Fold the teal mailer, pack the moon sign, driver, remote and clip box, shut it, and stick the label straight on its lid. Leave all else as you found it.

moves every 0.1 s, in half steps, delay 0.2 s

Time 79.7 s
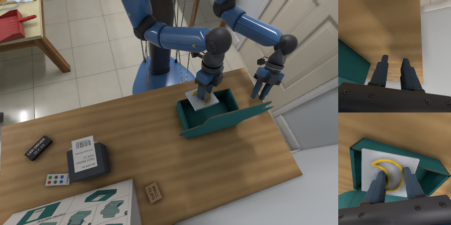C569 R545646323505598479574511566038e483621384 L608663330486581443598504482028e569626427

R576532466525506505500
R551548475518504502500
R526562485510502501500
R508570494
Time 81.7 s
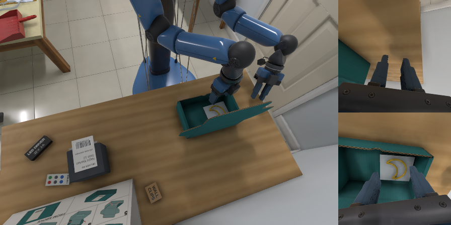C569 R553648324507599489585500552060e490617378 L609663329486581443598505482028e569626427

R396504500489522495503
R394504489493522497500
R395506484494520499500
R396504478494518499500
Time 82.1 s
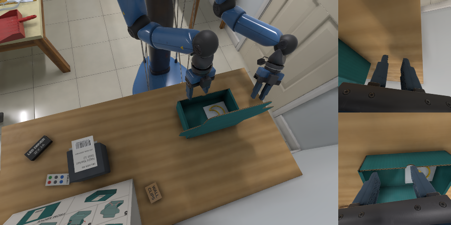C569 R533648325509597480592499539063e477623387 L608663330486581443598504482028e569626427

R396502474497518499500
R396504474497518499500
R397504473497516499500
R399504471497516499500
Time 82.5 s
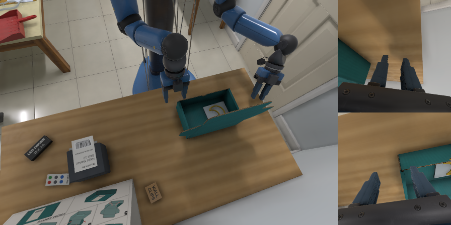C569 R507649319508597476597498524063e464626395 L608663330486581443598504482028e569626427

R398504470496518501500
R396502471496518501500
R397502473498518501500
R396504471498518501500
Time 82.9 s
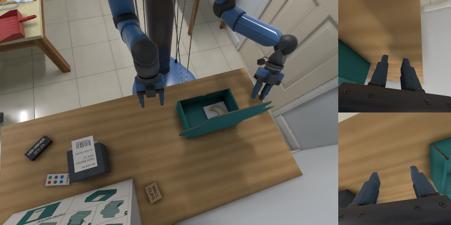C569 R485650313505596473599498511063e461626399 L608663330486581443598504482028e569626427

R398504470497516499500
R398502470497516499500
R396502471496518501500
R396504471496518501500
